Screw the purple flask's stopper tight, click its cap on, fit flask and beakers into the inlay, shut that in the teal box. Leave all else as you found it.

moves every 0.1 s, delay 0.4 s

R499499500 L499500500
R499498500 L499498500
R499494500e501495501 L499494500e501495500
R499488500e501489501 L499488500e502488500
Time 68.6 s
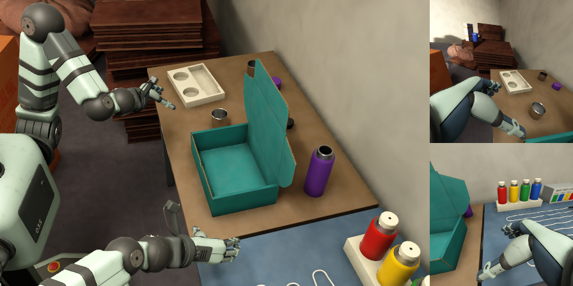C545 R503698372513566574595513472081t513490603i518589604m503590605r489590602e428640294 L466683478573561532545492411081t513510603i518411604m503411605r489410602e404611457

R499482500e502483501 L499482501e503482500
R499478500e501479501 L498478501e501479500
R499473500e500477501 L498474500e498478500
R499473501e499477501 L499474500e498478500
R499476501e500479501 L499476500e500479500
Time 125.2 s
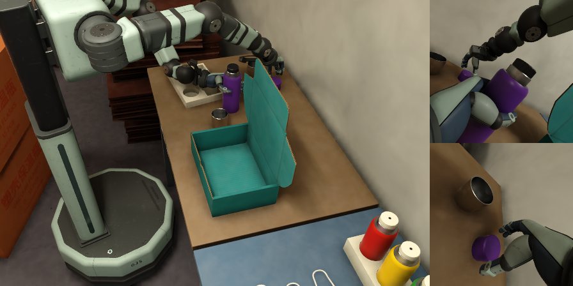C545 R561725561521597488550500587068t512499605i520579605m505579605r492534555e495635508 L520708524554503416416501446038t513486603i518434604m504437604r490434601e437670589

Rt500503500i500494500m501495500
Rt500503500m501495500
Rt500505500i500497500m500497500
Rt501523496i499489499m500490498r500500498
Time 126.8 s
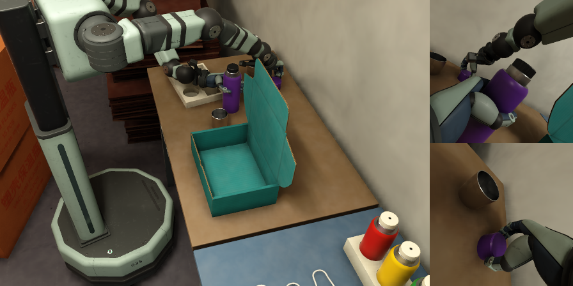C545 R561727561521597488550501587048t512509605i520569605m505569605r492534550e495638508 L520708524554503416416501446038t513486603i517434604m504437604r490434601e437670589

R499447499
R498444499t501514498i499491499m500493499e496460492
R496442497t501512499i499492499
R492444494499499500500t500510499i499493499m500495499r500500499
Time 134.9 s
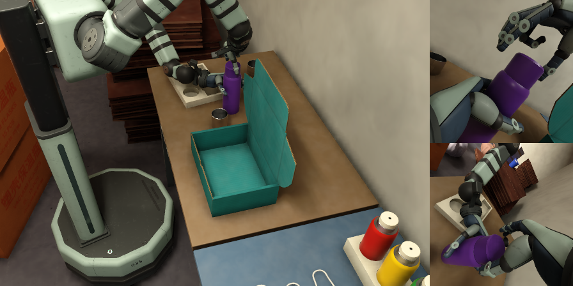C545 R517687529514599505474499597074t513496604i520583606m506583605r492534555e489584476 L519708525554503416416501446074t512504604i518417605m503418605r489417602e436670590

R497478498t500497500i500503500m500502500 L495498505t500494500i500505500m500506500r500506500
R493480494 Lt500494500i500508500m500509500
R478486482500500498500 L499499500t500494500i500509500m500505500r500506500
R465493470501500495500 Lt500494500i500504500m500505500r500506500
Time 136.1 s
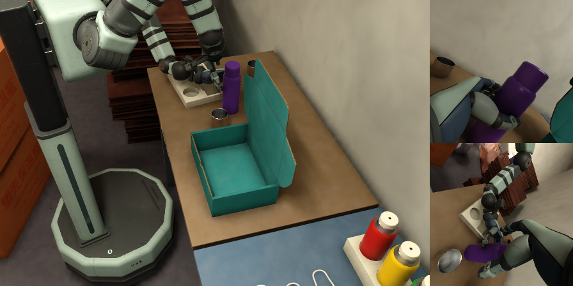C545 R501690511525597507474499597079t512493604i520585606m506585605r492534555e487581463 L516708529554503416416501446056t513494605i518426606m503426605r489427602e435669594

L495466506508501505500t500478497i500512499m501507499r501503500
L492467512515501508500t500484499i500509500m500505500
L488475519520502510500t500489500i500506500m500504500r501502500
L485486523521502511500t500491500i501504500m500503500r500501500
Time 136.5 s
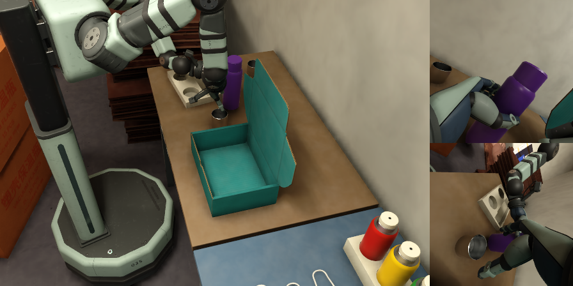C545 R505707505529595507474500597079t512493604i520585606m506585605r492534555e497594461 L516699529554503416416501446055t513494605i517426606m503426605r489427602e436661599

L483492526521502511500t501486499i500507500m501505499r500502500
L481494527520502511500t502475497i500512500m501508499r500503500
L479495529521502511500t503463492i500520498m501512498r500505500
L479496531521502512500t503461491i500522498m500513498r501506500e483456506
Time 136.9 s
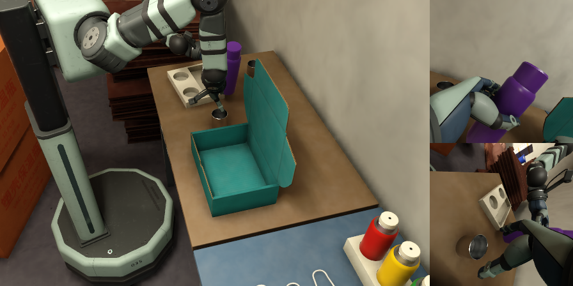C545 R505707505530595507474500597079t512493604i520585606m506585605r492534555e497594461 L512688535550529418414503448057t512496605i517426605m503426605r489427602e434638610

L480499529521502512500t503463492i500521498e487461500
L482502527521502512500t503467493i499518498m500511498e493465494
L484506523522502512500t502471495i500516499m500510499r500505500
L486511520522502512500t502476497i500513499m500508499r500504500
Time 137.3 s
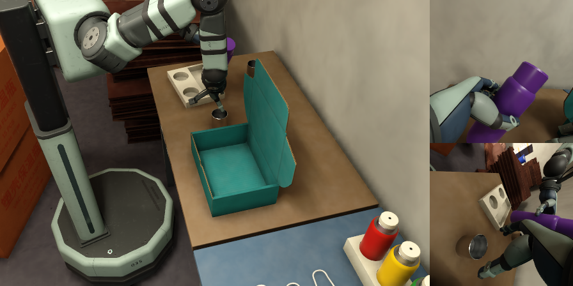C545 R505707505530595507474500597079t512493604i520585606m506585605r492534555e497594461 L504688547541559431412504452055t512494605i518427606m504426605r489427602e427619615

L489518516522502512500t501480498i500511499m500507499r500503500
L492524512521502511500t501482498i500509499m501506499
L495531506521502511500t500484499i500508500r500502500
L498536501522502512500t500485499
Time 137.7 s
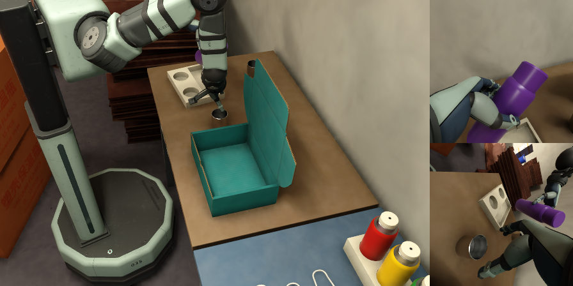C545 R505707505530595507474501597079t512493604i520585606m506585605r492534555e497594461 L497690559527583452410504456055t513495605i518427606m503427605r489427602e426605610

L501538498522502512500t500486499m500505499
L501536497520502510500t500482498i500509500m500506499
L499523497513501506500t500478498i500511500m500507499r500503500
L499507499505500502500t500477497i500512499
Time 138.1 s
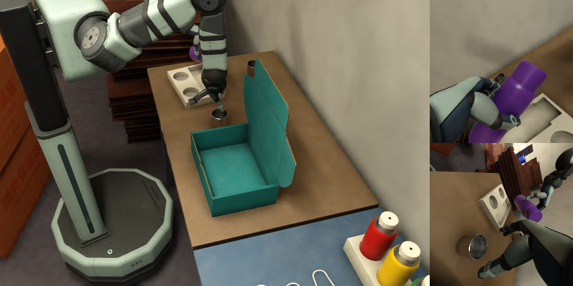C545 R505707505530595507474501597079t512493604i520585606m506585605r492534555e497594461 L494703564511597480409502460056t513495604i518426605m504427605r489427602e438604596

R498499501 Lt500478498i500512500
hold
hold
Lt500479498i499511499
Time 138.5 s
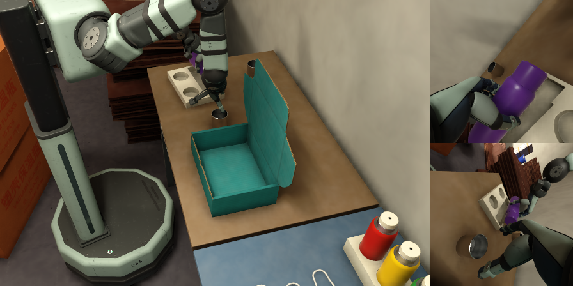C545 R505707505529595507474500597079t512493604i520585606m506585605r492534555e497594461 L494715563499600503408500462056t513495604i518426605m504427605r489427602e447610583

L499498499t500478497i499512499
L498498499
hold
Lt500480498i500511500
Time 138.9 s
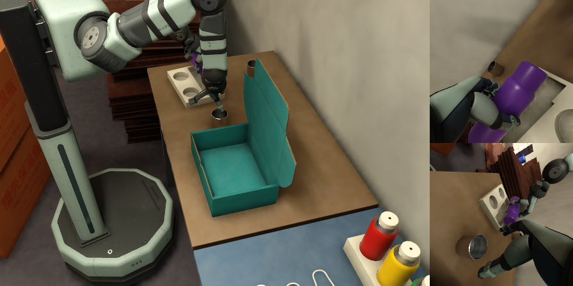C545 R505707505530595507474501597079t512493604i520585606m506585605r492534555e497594461 L494715564499600503408500462056t513495604i518426606m504427605r489427602e447610583

Lt499482499i500510500
Lt499484499i500509500m500506499
R498506501 L497501498502501501500t499485499i500508500r501502500
R497518503 L493505495504503502500t500484499m500505500
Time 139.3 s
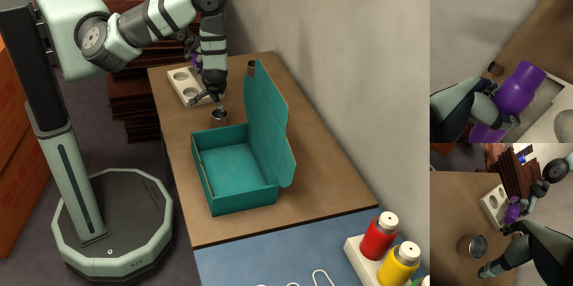C545 R505707505530595507474500597079t512493604i520585606m506585605r492534555e497594461 L494715563499600503408500462056t513495604i517426605m503427605r489427602e447610582

R498526504 L493507494504504502500t500482499i500509500m500506500
R499524503 L495507497t500481499
R500519502t500504500i500498500m500497500 L498507499i500510500
R499513501t500506500i500496500m500495500 L498506500t500480498m500507499
